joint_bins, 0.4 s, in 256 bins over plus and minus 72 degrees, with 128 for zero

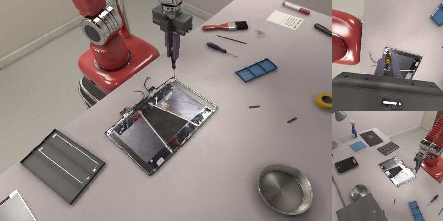R joints -14 -12 129 -2 63 101, 344 68 143, 0 -4 -100, 100 7 0, 17. Camera 797 -412 720, -43 39 -82, 74 67 -6

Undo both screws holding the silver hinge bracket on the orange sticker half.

129 130 127 129 130 199 16
